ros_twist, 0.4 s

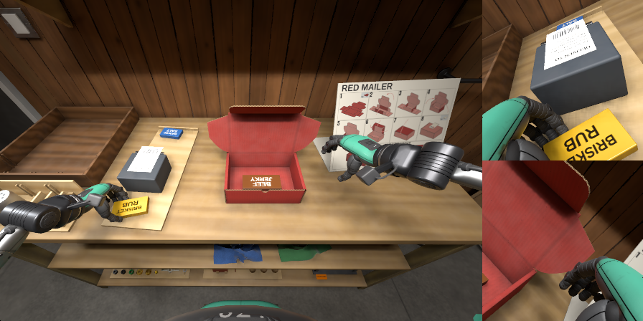R 452 -258 1008, 28 9 -96, 91 28 30, 72, tips 15 3 125, 21 90 126, 4 90 125, -12 91 122, -28 92 108. L 384 361 884, 8 -19 -98, -98 -19 -4, 52, tips 15 -12 125, 21 -80 126, 4 -79 126, -12 -79 122, -27 -79 109. Base. Head 0 45. Camera 97 0 1402, 68 0 -73, 0 -100 0

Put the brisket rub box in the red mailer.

right_twist: {linear: {x: 0.000, y: 0.000, z: 0.000}, angular: {x: 0.00, y: 0.00, z: 0.00}}
right_gripper: {position: 0.072}
right_thumb: {thumb_x: 0.000, thumb_y: 0.000, thumb_z: 0.000}
right_index: {index_x: 0.000, index_y: 0.000, index_z: 0.000}
right_middle: {middle_x: 0.000, middle_y: 0.000, middle_z: 0.000}
right_ring: {ring_x: 0.000, ring_y: 0.000, ring_z: 0.000}
right_little: {little_x: 0.000, little_y: 0.000, little_z: 0.000}
left_twist: {linear: {x: 0.000, y: 0.000, z: 0.000}, angular: {x: 0.00, y: 0.00, z: 0.00}}
left_gripper: {position: 0.035}
left_thumb: {thumb_x: 0.001, thumb_y: -0.027, thumb_z: -0.005}
left_index: {index_x: 0.000, index_y: 0.012, index_z: -0.003}
left_middle: {middle_x: 0.000, middle_y: 0.002, middle_z: -0.003}
left_ring: {ring_x: 0.000, ring_y: -0.002, ring_z: 0.000}
left_little: {little_x: 0.000, little_y: 0.009, little_z: 0.000}
cmd_vel: {linear: {x: 0.000, y: 0.000}, angular: {z: 0.000}}
head: {pan: 0.00, tilt: 0.00}
